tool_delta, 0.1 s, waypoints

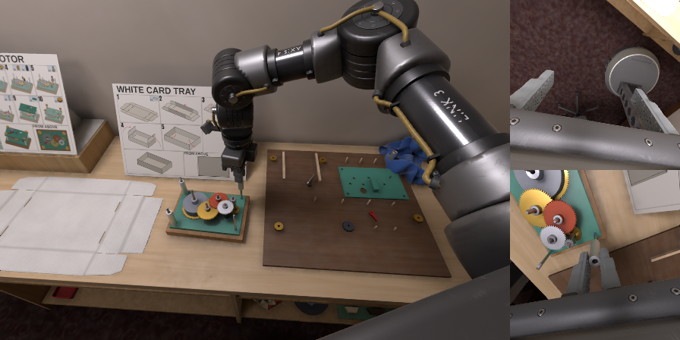R -41 506 433, 0 100 0, 25 0 97, 15. L -510 340 23, 0 100 0, 96 0 29, 110. Base. Head -17 48. Camera 652, 0 75 67, 100 0 0

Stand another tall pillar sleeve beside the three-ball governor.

R500500516500500500485 L500500500 B500500500 E496501
